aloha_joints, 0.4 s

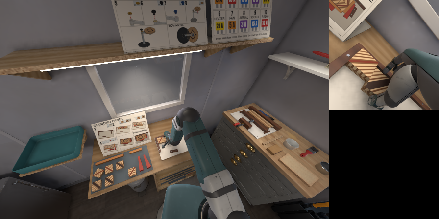R joints -30 64 107 -32 -3, 528 281 46, 9 2 -100, 85 53 8, 40, tips 15 9 124, 15 84 125, 6 43 74. Torso joints 838. Base. Camera 20 191 942, 69 15 -70, 21 -98 0
[-0.517, 1.112, 1.864, -0.562, -0.049, 0.41, 0.015, 0.009, 0.124, 0.015, 0.084, 0.125, 0.006, 0.043, 0.074, 0.838, 0.000, 0.000, 0.000]

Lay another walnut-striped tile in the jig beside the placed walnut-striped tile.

[-0.505, 1.152, 1.923, -0.839, -0.071, 0.41, 0.015, 0.009, 0.125, 0.015, 0.084, 0.125, 0.006, 0.043, 0.074, 0.838, 0.000, 0.000, 0.000]
